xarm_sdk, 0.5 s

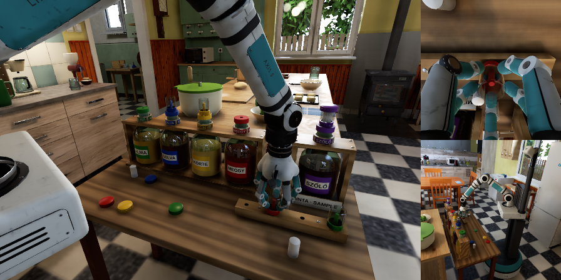R 611 -148 72, 0 0 -100, 55 83 0, 41, tips 0 -29 146, 28 -9 146, 16 23 147, -16 23 147, -28 -9 146. Base. Camera 117 -390 491, 65 65 -40, 69 -72 -3
arm.set_servo_cartesian([611.4, -147.8, 72.3, 179.7, 0.1, 146.5])
arm.set_gripper_position(218)
arm.move_thumb(0.0, -29.0, 146.3)
arm.move_index(28.1, -9.1, 146.3)
arm.move_middle(16.2, 22.5, 146.6)
arm.move_ring(-16.3, 22.8, 146.6)
arm.move_little(-27.8, -9.3, 146.4)
base.move(0.0, 0.0, 0.0)

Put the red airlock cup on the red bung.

arm.set_servo_cartesian([611.2, -147.1, 70.6, 179.8, 0.1, 146.5])
arm.set_gripper_position(101)
arm.move_thumb(0.0, -19.2, 143.8)
arm.move_index(15.9, -4.9, 142.7)
arm.move_middle(8.3, 10.9, 142.3)
arm.move_ring(-8.4, 11.2, 142.4)
arm.move_little(-15.5, -4.7, 142.7)
base.move(0.0, -0.1, 0.0)
